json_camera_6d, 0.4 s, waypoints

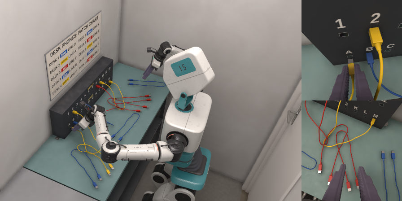R -38 -164 2080, -51 61 61, 11 -65 75, 28. L -446 164 1864, -63 41 65, 37 -58 73, 13. Camera 1472, 12 -74 -66
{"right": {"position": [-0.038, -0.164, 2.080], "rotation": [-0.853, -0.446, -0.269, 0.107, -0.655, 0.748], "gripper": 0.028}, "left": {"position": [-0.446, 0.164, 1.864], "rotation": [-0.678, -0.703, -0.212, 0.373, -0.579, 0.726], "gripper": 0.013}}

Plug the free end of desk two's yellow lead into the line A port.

{"right": {"position": [-0.039, -0.164, 2.080], "rotation": [-0.854, -0.446, -0.269, 0.107, -0.655, 0.748], "gripper": 0.028}, "left": {"position": [-0.455, 0.161, 1.866], "rotation": [-0.679, -0.703, -0.213, 0.373, -0.579, 0.725], "gripper": 0.000}}
